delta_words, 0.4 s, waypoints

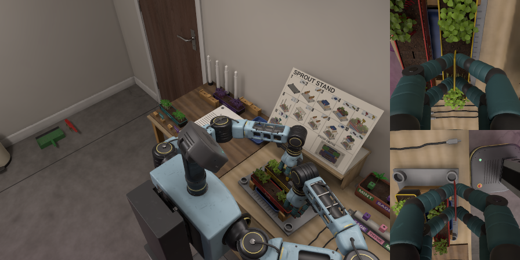R 275 1043 598, 0 100 0, -84 0 -54, 0, tips 19 -6 130, 19 6 130, -19 6 130, -19 -5 131. L 301 1096 812, -4 100 -3, 85 5 53, 0, tips 19 6 130, 19 -6 130, -19 -6 130, -19 6 131. Base. Camera 1254, -7 70 71, 100 10 0

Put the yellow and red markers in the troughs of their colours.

R left 1 tipaway 0t500516491i500472481m500473482r500529480 L down 7 tipright 1t500483490i500529480m500528480r500472482 B500500500
